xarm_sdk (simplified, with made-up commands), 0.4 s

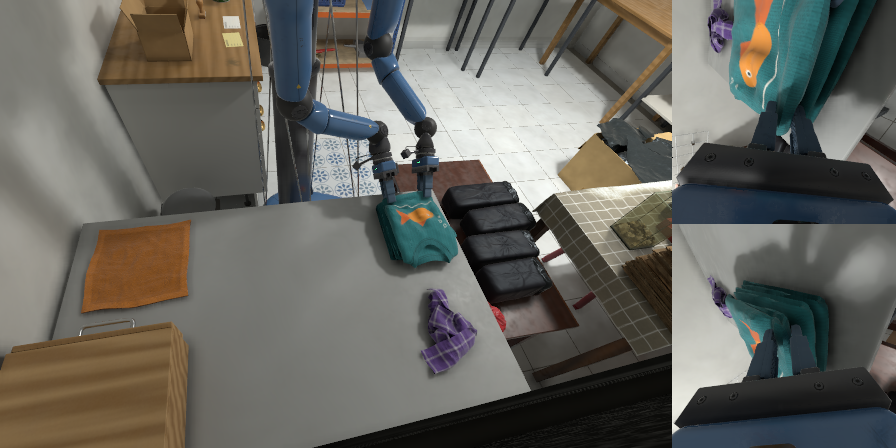R 370 -60 62, 66 -39 -64, -51 40 -77, 21. L 446 47 61, 54 -56 -63, -57 31 -76, 22. Base. Camera 621 -790 900, -31 51 -81, 77 63 10
right.set_servo_cartesian([369.6, -59.7, 61.9, -129.9, 3.8, -123.4])
right.set_gripper_position(187)
left.set_servo_cartesian([446.2, 47.4, 61.0, -129.5, -8.7, -129.0])
left.set_gripper_position(195)
base.move(0.0, 0.0, 0.0)

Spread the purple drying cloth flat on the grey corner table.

right.set_servo_cartesian([360.8, -65.1, 61.8, -130.9, 3.4, -123.4])
right.set_gripper_position(186)
left.set_servo_cartesian([438.4, 53.8, 61.8, -129.5, -8.8, -129.0])
left.set_gripper_position(193)
base.move(-0.1, 0.0, 0.0)
